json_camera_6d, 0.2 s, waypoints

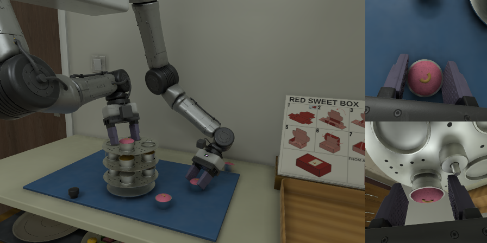R -174 52 757, 19 98 -4, 77 -12 63, 58. L 45 198 841, -57 77 -28, -63 -20 75, 48. Base. Camera 426, 4 -97 -23
{"right": {"position": [-0.174, 0.052, 0.757], "rotation": [-0.609, 0.149, 0.779, 0.771, -0.118, 0.625], "gripper": 0.058}, "left": {"position": [0.045, 0.198, 0.841], "rotation": [-0.523, -0.607, -0.598, -0.630, -0.197, 0.751], "gripper": 0.048}, "base": [0.000, 0.000, 0.000]}

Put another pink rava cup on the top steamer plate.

{"right": {"position": [-0.174, 0.052, 0.757], "rotation": [-0.608, 0.149, 0.780, 0.772, -0.119, 0.625], "gripper": 0.063}, "left": {"position": [0.045, 0.198, 0.841], "rotation": [-0.524, -0.606, -0.599, -0.631, -0.197, 0.750], "gripper": 0.045}, "base": [0.000, 0.000, 0.000]}
